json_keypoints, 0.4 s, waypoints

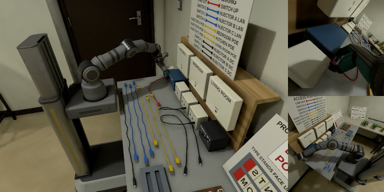R 551 202 792, 14 0 -99, 7 -100 1, 20, tips 13 23 104, 20 56 105, 5 56 105. Base. Camera 232 -929 1455, 10 81 -58, 98 -17 -7
{"arm": {"points": [534.2, 202.5, 910.9, 549.5, 222.2, 791.8, 552.5, 182.1, 792.3], "thumb": [12.6, 22.9, 104.4], "index": [19.8, 55.8, 105.4], "middle": [5.4, 55.7, 105.0]}, "base": [0.0, 0.0, 0.000]}

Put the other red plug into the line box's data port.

{"arm": {"points": [487.9, 191.7, 980.5, 491.8, 209.4, 860.2, 506.0, 171.9, 861.8], "thumb": [12.7, 22.3, 104.4], "index": [19.9, 55.6, 105.4], "middle": [5.5, 55.8, 105.0]}, "base": [0.2, 0.1, 0.000]}
